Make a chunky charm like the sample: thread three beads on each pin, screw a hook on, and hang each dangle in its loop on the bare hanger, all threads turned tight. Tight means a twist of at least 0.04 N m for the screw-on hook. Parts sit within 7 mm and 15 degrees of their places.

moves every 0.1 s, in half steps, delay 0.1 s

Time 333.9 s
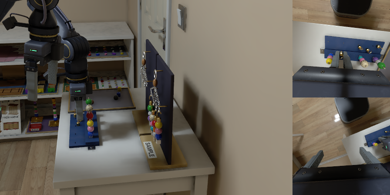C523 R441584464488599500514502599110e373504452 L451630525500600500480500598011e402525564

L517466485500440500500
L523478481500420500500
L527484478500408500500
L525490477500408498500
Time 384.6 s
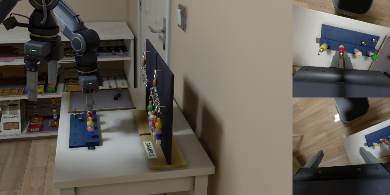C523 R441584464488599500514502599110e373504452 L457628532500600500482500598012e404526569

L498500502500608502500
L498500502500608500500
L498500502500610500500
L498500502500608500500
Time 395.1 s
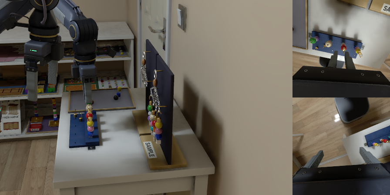C523 R441584464488599500514502599110e373504452 L456619535500600500531500405021e410535593

L458522572500518500500
L462542560500516500500
L473558542500510500500
L485564523500506500500
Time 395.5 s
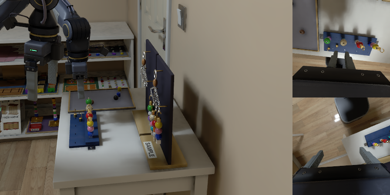C523 R441584465488599500514502599110e373504452 L448623549500600500519500402021e404532604

L491556511
L496538504
L498520502
hold
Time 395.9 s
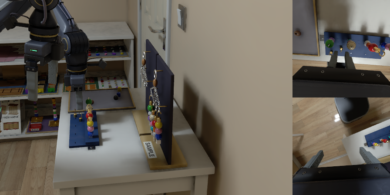C523 R441584464488599500514502599110e373504452 L446635552500600500517500401021e406536606

L498500500
hold
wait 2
L498508502
L498518502
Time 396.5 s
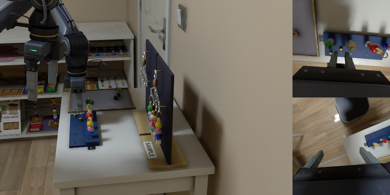C523 R441584464488599500514502599110e373504452 L446636552500600500517500401021e407536606

L498530502
L498538502
L498534500
L498524500498500500500
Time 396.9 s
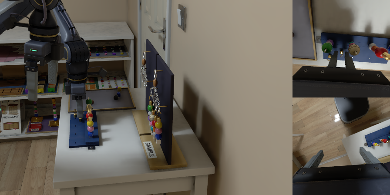C523 R441584464488599500514502599110e373504452 L446643552500600500517500401021e409539605

L498510502
hold
hold
L498498500500500500479
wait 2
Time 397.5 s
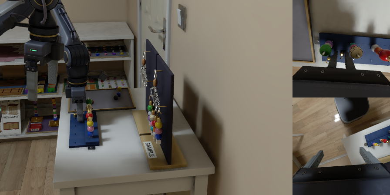C523 R441584464488599500514502599110e373504452 L446645552500600500517500401021e410541605

hold
hold
hold
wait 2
L498488500e498500506
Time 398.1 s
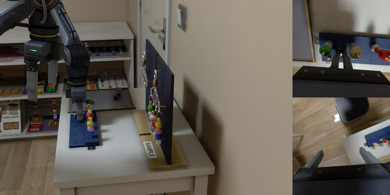C523 R441584464488599500514502599110e373504452 L446645552500600500517500401011e410541605

L498472500e492492508
L500448502e481478509
L498428502e473468508
L498424500
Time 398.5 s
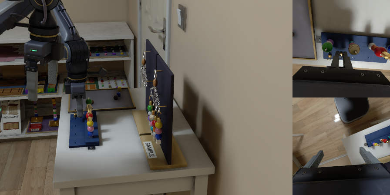C523 R441584464488599500514502599110e373504452 L446640552500600500517500401011e408539606

L498432500
L500454500500494500500
L500472500500486500500
L500486498500466500500
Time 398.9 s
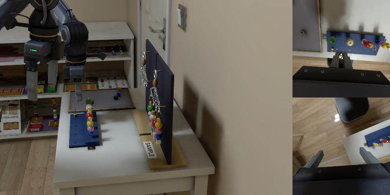C523 R441584464488599500514502599110e373504452 L446626552500600500518500402011e402532607

L504490498500444500500
L506494498500422500500
L506494496500406500500
L506494494502396500500
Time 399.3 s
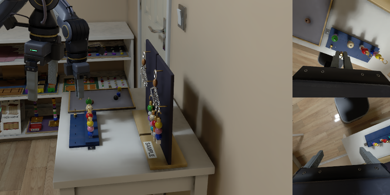C523 R441584464488599500514502599110e373504452 L447624552500600500554500416011e401529605

L506494494502398500500
L506496496500396498500
L506496496500396498500
L508496496500394500500
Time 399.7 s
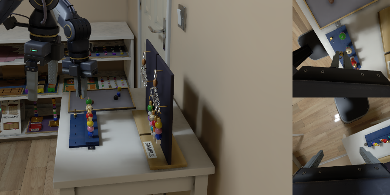C523 R441584464488599500514502599110e373504452 L449623551500600500597500476011e400525598

L508498496500394500500e500492474
L506498496500396500500e499492476
L506498496500396500500
L506498496500394500500
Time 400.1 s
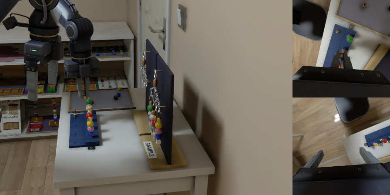C523 R441584464488599500514502599110e373504452 L450623550500600500586500550011e399523592

L506498494500396498500
L506498496500396498500
L506498496500394500500
L508498496500394500500
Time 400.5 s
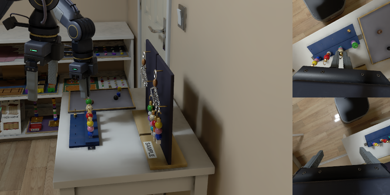C523 R441584464488599500514502599110e373504452 L452623548500600500527500596011e398520585

L508498496500398500500
L506498496500404500500
L504498498500416500500
L502498498500440498500
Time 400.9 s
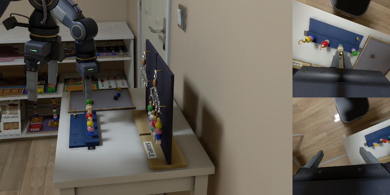C523 R441584464488599500514502599110e373504452 L454622547500600500454500589011e397519577

L500500498500464498500
L498500500500484500500
L498498502500494500500
hold
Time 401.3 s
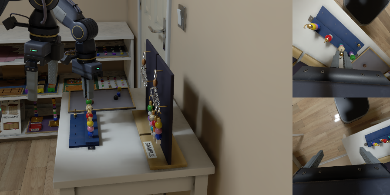C523 R441584464488599500514502599110e373504452 L455623547500600500429500570011e397519574

hold
hold
L498502500500498500500
L498506500500496500500
L498510502500494500500
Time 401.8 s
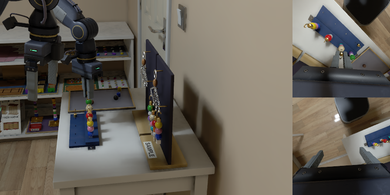C523 R441584464488599500514502599110e373504452 L455623547500600500428500569011e397519574

L498510502500492500500
L498510502500494500500
L498510500500496500500
L496510502
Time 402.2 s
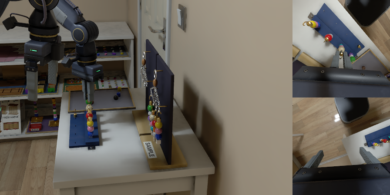C523 R441584464488599500514502599110e373504452 L455625547500600500425500566011e398520573

L498510502500498500500
L498508502
L498508500
hold
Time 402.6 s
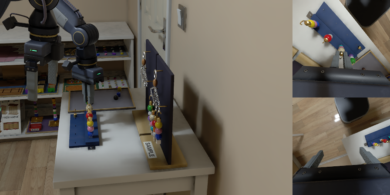C523 R441584464488599500514502599110e373504452 L455627547500600500424499565011e399521572

L498498502
hold
hold
hold
hold
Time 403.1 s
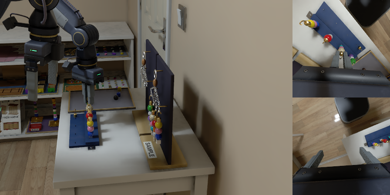C523 R441584464488599500514502599110e373504452 L455628547500600500424499565011e399521572

hold
L498500502500504500500
L498500502500522500500
L498500502500546500500
L498500502500574500500
L496500502500594500500
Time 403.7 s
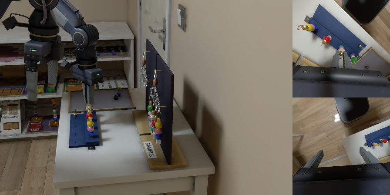C523 R441584464488599500514502599110e373504452 L455628547500600500436500577011e399521574

L496500502500604500500
L498500502500606500500
L498500502500608500500
L498500502500608500500
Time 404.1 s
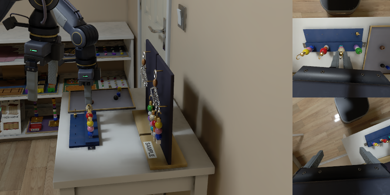C523 R441584464488599500514502599110e373504452 L455628547500600500503500600011e401523581

L498500502500606500500
L498500502500606500500
L498500502500606500500
L498500500500608500500
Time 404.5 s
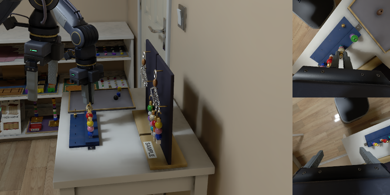C523 R441584464488599500514502599110e373504452 L455628547500600500573500568011e403525587

L498500500500608500500
L498500500500606500500
L498500502500608500500
L498500502500610500500
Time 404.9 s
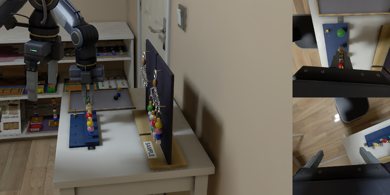C523 R441584464488599500514502599110e373504452 L455628547500600500600500496011e405529593

L496500502500610500500e512528531
L496500502500606500500
L496500502500606500500
L498500500500602502500
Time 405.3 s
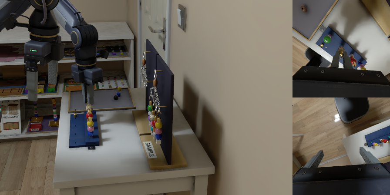C523 R441584464488599500514502599110e373504452 L455628547500600500567499426011e407534599

L498500500500584502500
L498500502500562500510
L498500502500534498500
hold
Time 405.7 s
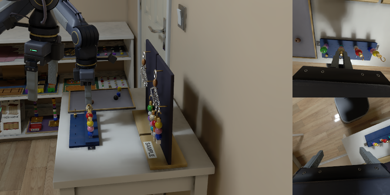C523 R441584464488599500514502599110e373504452 L455628547500600500511500401011e409538602

hold
L498500500
hold
L498498500500496500500
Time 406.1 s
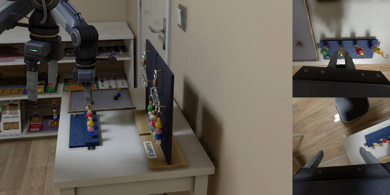C523 R441584464488599500514502599110e373504452 L455628547500600500506500400021e409538603

L498498500500478500500
L498498502500454500500
L498498502500426500500
L498498500500404500500
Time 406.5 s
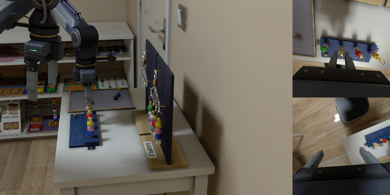C523 R441584464488599500514502599110e373504452 L455628547500600500529500404021e409537602

L498498500500394500500
L498498500500390500500e493482480
L498498502500388500500
L498498502500390498500
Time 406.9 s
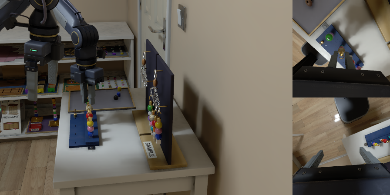C523 R441584464488599500514502599110e373504452 L455628547500600500588500453021e407533597

L498498500500392500500
L498498500500390500500
L498498502502392500500
L498498500502392500500
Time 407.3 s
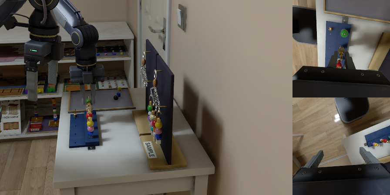C523 R441584464488599500514502599110e373504452 L455628547500600500595500532021e405528592

L498498500500392500500
L498498502500390498500
L498498502500392498500e493488476
L498498502500390500500
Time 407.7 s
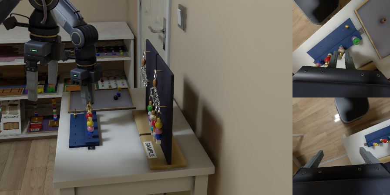C523 R441584464488599500514502599110e373504452 L455628547500600501544499590021e402524585

L498500502500390500500
L498500500500392500500
L498498500500392500500
L498498500500392500500
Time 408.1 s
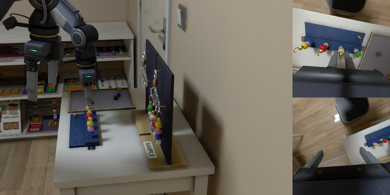C523 R441584464488599500514502599110e373504452 L455628547500600500465500594021e400522578

L498498502500392498500
L498498502500390498500
L498498502500390500500
L498498500500390500500
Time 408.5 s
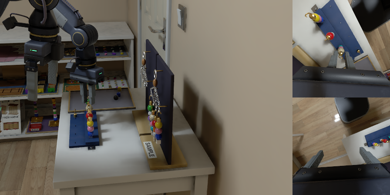C523 R441584464488599500514502599110e373504452 L455628547500600500408500540021e398520570

L498498500500390500500
L498498500500396500500
L498498502500414500500
L498500502500438498500
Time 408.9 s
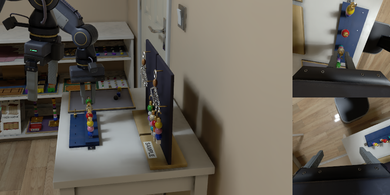C523 R441584464488599500514502599110e373504452 L455627547499600500407499464021e396520562

L498500502500466500500
hold
L498498502
L498498502500502498479
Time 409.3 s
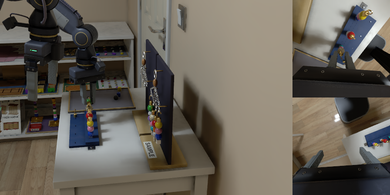C523 R441584464488599500514502599110e373504452 L455628547499600500417499445021e395520559

hold
L498498502500500500500
hold
hold
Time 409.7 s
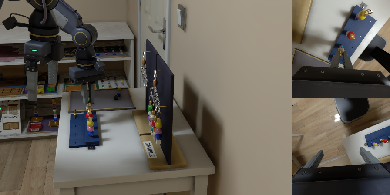C523 R441584464488599500514502599110e373504452 L455628547500600500416500445011e395520559

hold
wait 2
L498500502500522500500
L498500502500548500500
L498500502500576500500
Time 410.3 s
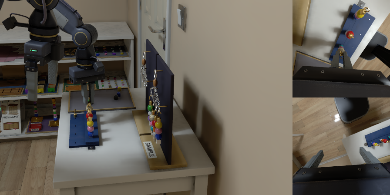C523 R441584464488599500514502599110e373504452 L455628547500600500411500455011e395520559

L498500500500596500500
L496500502500606500500
L496500502500608500500e513506547
L498500502500608502500
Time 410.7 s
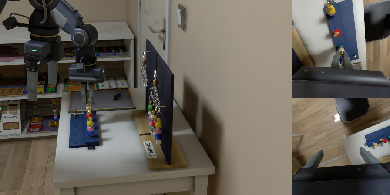C523 R441584464488599500514502599110e373504452 L455628547500600500403500523011e397519566

L498500502500610502500
L498500502500612502500
L496500502500608500500
L496500502500608500500
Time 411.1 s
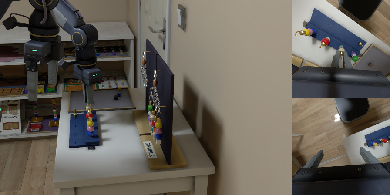C523 R441584464488599500514502599110e373504452 L455628547500600501450500587011e399521575

L498500502500608502500
L498500502500610502500
L498500502500610500500
L498500502500610500500
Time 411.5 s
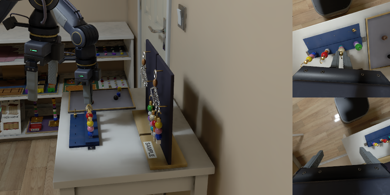C523 R441584464488599500514502599110e373504452 L455628547500600500527500596011e401523582

L498500500500608500500
L498500500500608500500
L498500500500608500500
L498500502500610502500
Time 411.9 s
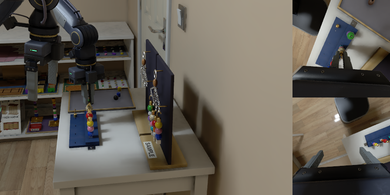C523 R441584464488599500514502599110e373504452 L455628547501600500588499547011e403526589

L498500502500610502500
L496502502500610500500
L496502500500610500500
L498502500500610500500e514528531
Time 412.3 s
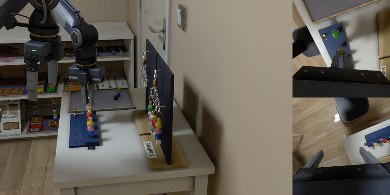C523 R441584464488599500514502599110e373504452 L455628547501600500595499469011e406530595

L498502502500610502500
L498502502500610502500
L498502502500604500500
L496502502500588500500
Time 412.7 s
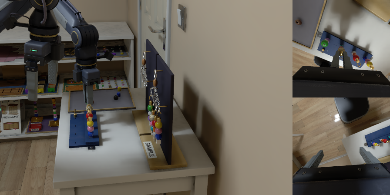C523 R441584464488599500514502599110e373504452 L455628547500600500543500410011e408535600

L496502502500562500510
L498500502500534500500
L498500502500512500500
hold
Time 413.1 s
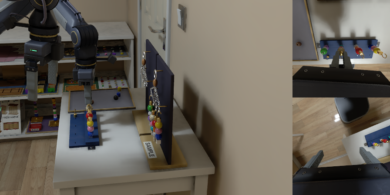C523 R441584464488599500514502599110e373504452 L455628547500600500506500400011e409538603

hold
L498500500
L498500500500496500500
L498498500500478500500
